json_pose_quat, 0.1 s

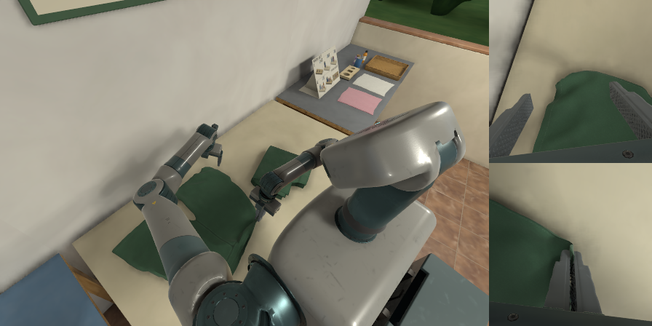R 351 -129 35, 3 9 -100, -99 -15 -4, 3. L 724 -102 114, 28 -13 -95, -75 -65 -14, 109. Base. Camera 58 263 955, 48 -45 -75, -64 -77 5
{"right": {"position": [0.351, -0.129, 0.035], "rotation": [0.041, -0.760, 0.649, 0.018], "gripper": 0.003}, "left": {"position": [0.724, -0.102, 0.114], "rotation": [0.003, -0.894, 0.420, -0.158], "gripper": 0.109}, "base": [0.000, 0.000, 0.000]}

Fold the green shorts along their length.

{"right": {"position": [0.351, -0.130, 0.036], "rotation": [0.038, -0.760, 0.649, 0.018], "gripper": 0.000}, "left": {"position": [0.724, -0.103, 0.091]}}
